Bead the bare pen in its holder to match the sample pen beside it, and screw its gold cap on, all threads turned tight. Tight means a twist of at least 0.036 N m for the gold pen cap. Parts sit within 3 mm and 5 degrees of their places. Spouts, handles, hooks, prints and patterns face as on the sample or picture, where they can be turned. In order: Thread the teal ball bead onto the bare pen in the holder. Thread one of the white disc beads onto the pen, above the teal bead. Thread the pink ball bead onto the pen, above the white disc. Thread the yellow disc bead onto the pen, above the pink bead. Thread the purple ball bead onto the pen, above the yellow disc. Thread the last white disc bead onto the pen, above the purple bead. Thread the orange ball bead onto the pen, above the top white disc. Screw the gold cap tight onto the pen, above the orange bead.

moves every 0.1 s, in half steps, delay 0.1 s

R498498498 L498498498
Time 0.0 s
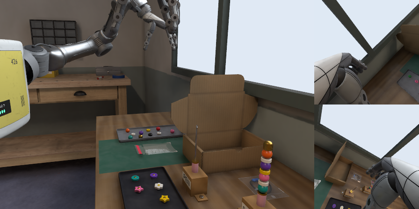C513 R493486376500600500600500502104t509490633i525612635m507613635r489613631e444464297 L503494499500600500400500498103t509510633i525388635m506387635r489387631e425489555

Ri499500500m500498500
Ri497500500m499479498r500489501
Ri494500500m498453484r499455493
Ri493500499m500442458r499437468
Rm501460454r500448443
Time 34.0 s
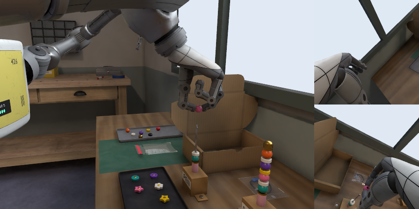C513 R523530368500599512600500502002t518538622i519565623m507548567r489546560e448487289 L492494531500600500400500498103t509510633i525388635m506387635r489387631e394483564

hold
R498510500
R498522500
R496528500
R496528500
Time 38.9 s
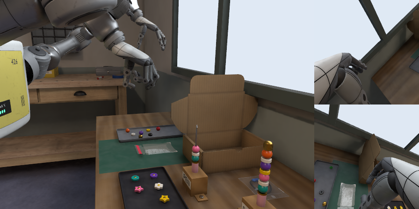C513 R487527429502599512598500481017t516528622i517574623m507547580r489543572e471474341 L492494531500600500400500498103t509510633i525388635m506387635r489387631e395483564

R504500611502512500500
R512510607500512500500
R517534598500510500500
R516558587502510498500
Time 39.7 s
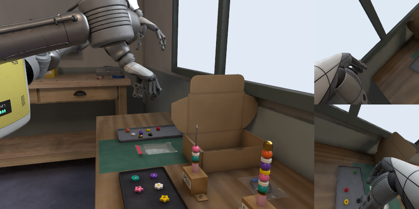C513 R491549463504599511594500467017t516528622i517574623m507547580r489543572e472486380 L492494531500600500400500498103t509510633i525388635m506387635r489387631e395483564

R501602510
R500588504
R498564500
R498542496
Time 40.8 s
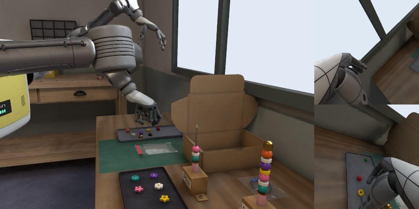C513 R492570465504599511595500468017t516528622i517574623m507547580r489543572e473498384 L492494531500600500400500498103t509510633i525388635m506387635r489387631e395483564

hold
R500512502t500503500i500497500
R502524504t501505500i501495500
R502528504
R502520502t501505500i501495500
R498510500t501504500i500495500
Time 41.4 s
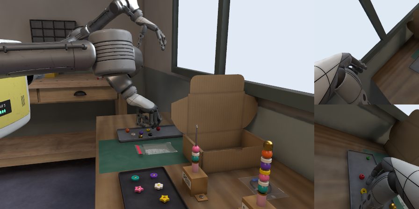C513 R492575466504599511595500467010t517532622i518569623m507547580r489543572e473501385 L492494531500600500400500498103t509510633i525388635m506387635r489387631e395483564

Rt501504500
Rt501504500i500495500
Rt501504500i501495500
Rt501504500i501495500
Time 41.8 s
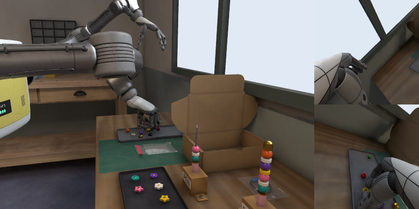C513 R492576466504599511595500467002t517537622i519564624m507547580r489543572e473501385 L492494531500600500400500498103t509510633i525388635m506387635r489387631e395483564

Rt500501500i500499500
Rt500504499i500496498m500500499r500500499
R498500498t501507497i501494496m500500496r500500497
Rt501508497i502492496
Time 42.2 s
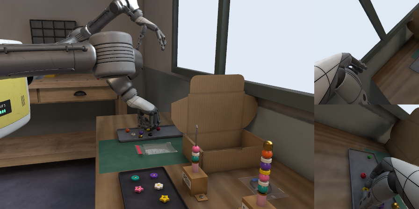C513 R492576466504599511595500467001t517537623i519563624m507547579r489543571e473501385 L492494531500600500400500498103t509510633i525388635m506387635r489387631e395483564

R498496498t501508497m500500497r500500497
R498484498t501508497i501492496m500500497r500500497
R498464498t501508497m500500497r500500497
R498436498t501508497m500500497r500500497e501474492
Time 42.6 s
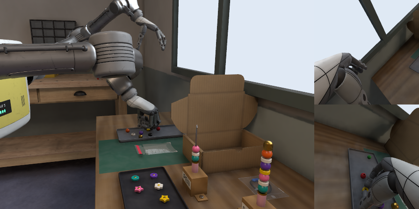C513 R492574466504599511595500467001t518538622i519563624m507547575r489543567e473499385 L493494531500600500400500498103t509510633i525388635m506387635r489387631e395483564

R498412496t501508497m500500497r500501497
R497396490
R495388486500498500500t501508497m500500497r500501497
R496382476500496500500
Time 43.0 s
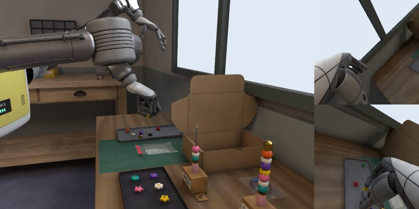C513 R492556465504599512595500468002t518538622i519563624m507547571r489544563e473488381 L492494531500600500400500498103t509510633i525388635m506387635r489387631e394483564

R493386465500492500500t501508497m500501497r500501498
R488396447500490500500
R485408431500490500500
R483430410500490500500t501508497r500502499e499468408
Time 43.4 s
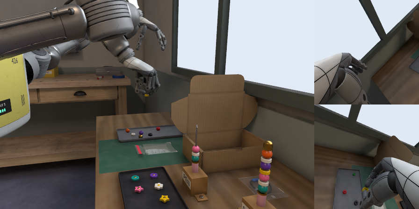C513 R490534457504599512596500473002t518538622i519563624m507548568r489545561e472475369 L492494531500600500400500498103t509510633i525388635m506387635r489387631e394483564

R482456396500488502500
R484480385500488502500
R489494381498488502500
R501500380498488500500
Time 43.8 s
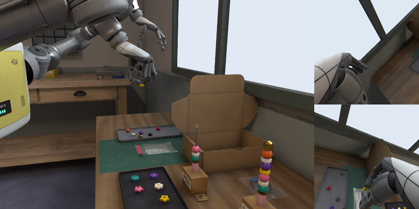C513 R487525436503599513598500481002t518538622i519563624m507548568r489547560e471472344 L493494531500600500400500498103t509510633i525388635m506387635r489387631e395483564

R513502381498488502500
R529502382500488502500
R540502387500486502500
R552502394498488500500
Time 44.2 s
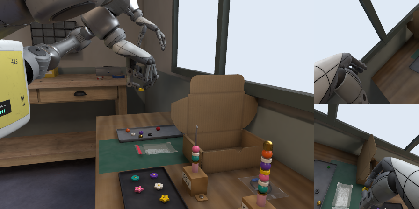C513 R491526412502599513600500490002t518538622i519563624m507548568r489547560e464476317 L492494531500600500400500498103t509510633i525388635m506387635r489387631e395483564

R558500398498490500500
R565500403500490500500
R571500405500490500500
R573500405500492500500
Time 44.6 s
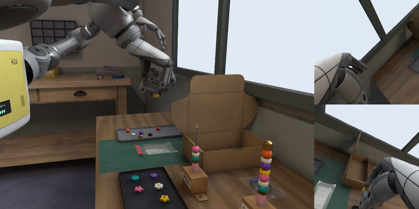C513 R504526391500599512600500498002t518538622i519563624m507548568r489547560e455481299 L492494531500600500400500498103t509510633i525388635m506387635r489387631e394483564

R573502409
R566506417500498498500
R557510428
R538512449
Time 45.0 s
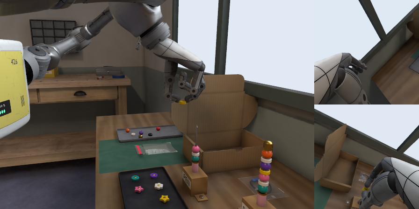C513 R519527373499599512600500502002t518538622i519563624m507548568r489547560e449486291 L492494531500600500400500498103t509510633i525388635m506387635r489387631e394483564

R522514470
R509510487
hold
hold
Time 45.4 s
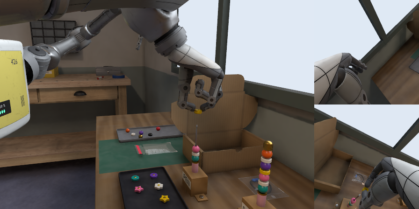C513 R523530368500599512600500502002t518538622i519563624m507548568r489547560e448488289 L492494531500600500400500498103t509510633i525388635m506387635r489387631e394483564

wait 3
R496498500
hold
hold
R498498500
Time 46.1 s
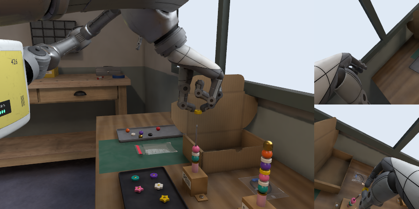C513 R523530368500599512600500502002t518538622i519563624m507548568r489547560e448488289 L492494531500600500400500498103t509510633i525388635m506387635r489387631e395483564

hold
R498500500
R498510500
R498522502
R498528502
R498528502
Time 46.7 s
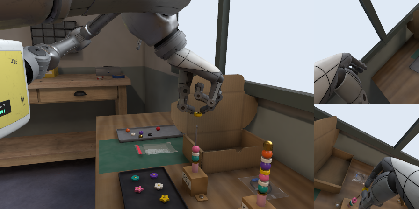C513 R523533368500599512600500502002t518538622i519563624m507548568r489547560e449489289 L492494531500600500400500498103t509510633i525388635m506387635r489387631e395483564

R498524500
R498518500
R498514500
R496518498
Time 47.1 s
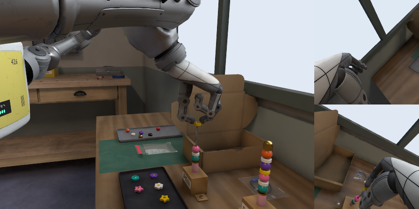C513 R523538369500599512600500502002t518538622i519563624m507548568r489547560e449491289 L492494531500600500400500498103t509510633i525388635m506387635r489387631e395483564

R496530498
R498542498
R498542498
R498532498
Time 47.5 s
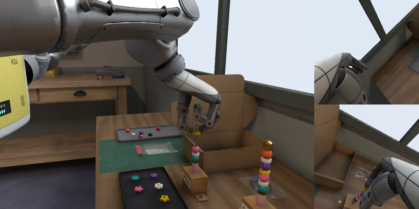C513 R523545369500599512600500502002t518538622i519563624m507548568r489547560e449494289 L492494531500600500400500498103t509510633i525388635m506387635r489387631e395483564

R498518498
hold
hold
hold
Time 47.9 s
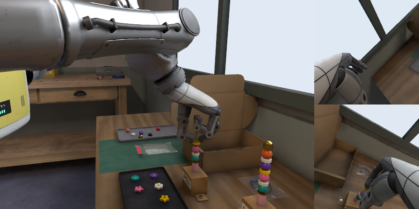C513 R523548369500599512600500502002t518538622i519563624m507548568r489547560e449496289 L492494531500600500400500498103t509510633i525388635m506387635r489387631e394483564

hold
hold
R498500498t501504499i501496499
R498504498t500501500i500499500
Rt500499500i500501500
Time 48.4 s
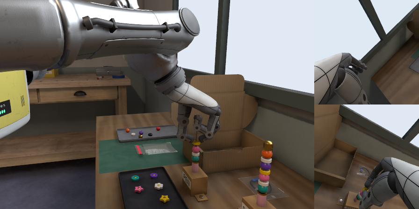C513 R523548368500599512600500502002t517538623i519563624m507548568r489547560e449496288 L492494531500600500400500498103t509510633i525388635m506387635r489387631e395483564

R498502500
Rt500498500i500502500
R496498500t499496500i499504500m500499504r500498504
R496494498t499493500i499507500m500498507r500497507
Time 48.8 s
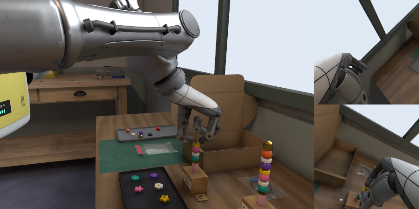C513 R523549369500599512600500502005t517535622i519566624m507548569r489546561e450496289 L492494531500600500400500498103t509510633i525388635m506387635r489387631e395483564

R498490498t499491500i499509500m500498508r500497507
R498480498i499507500m500500507r500499506
R498466500m500501505r500500504
R498444500r500500503
